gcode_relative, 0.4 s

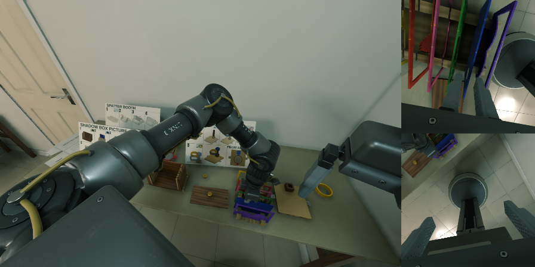R 310 -73 568, 0 0 -100, 0 -100 0, 110. L 500 66 134, 0 0 -100, -93 -36 0, 20. Base. Head 36 40. Camera 121 50 779, 62 44 -65, 58 -81 0

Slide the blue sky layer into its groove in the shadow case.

T2 G91 G1 X-0.2 Y-0.1 Z-8.6 A-0.4 B0.0 C-0.5 S0.1
